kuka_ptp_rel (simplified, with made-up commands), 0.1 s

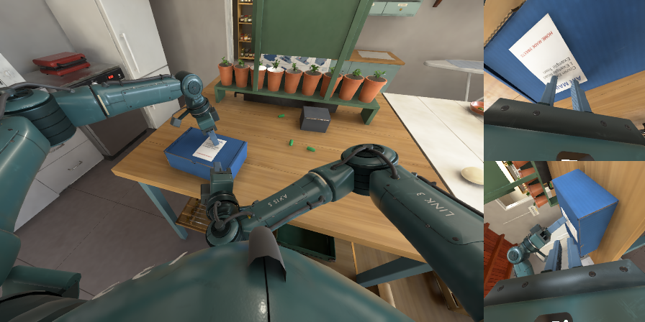R joints 75 1 -110 118 -9 -101 21, 402 109 128, 93 31 -21, -24 8 -97, 12. L joints 91 35 -95 78 96 -73 -21, 572 159 97, 12 -20 -97, 89 46 2, 27. Torso joints 423. Base. Head 6 46. Camera 108 8 472, 69 7 -72, 10 -99 0

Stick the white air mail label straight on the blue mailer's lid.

R: PTP_REL {A1 1.47, A2 3.52, A3 -1.31, A4 2.56, A5 -0.37, A6 1.43, A7 1.17}
R: GRIP(37.4)
L: PTP_REL {A1 0.44, A2 1.35, A3 0.04, A4 2.21, A5 -0.07, A6 -0.22, A7 0.90}
L: GRIP(27.2)
